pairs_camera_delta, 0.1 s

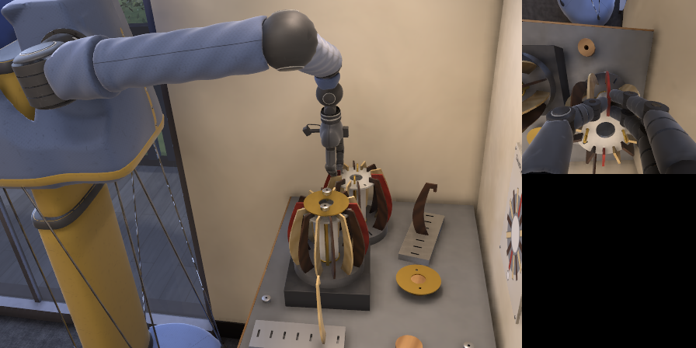R 227 -13 1666, 12 82 55, 25 -56 79, 0, tips 0 -11 176, 15 10 177, -15 9 178. Base. Camera 1071, -10 -86 -51

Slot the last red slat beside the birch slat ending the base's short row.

position x=+0 y=+0 z=+0 thumb thumb_x=+0 thumb_y=+4 thumb_z=-1 index index_x=+0 index_y=-3 index_z=-1 middle middle_x=+0 middle_y=-3 middle_z=-1 | base forward=+0 left=+0 turn_left=+0.0
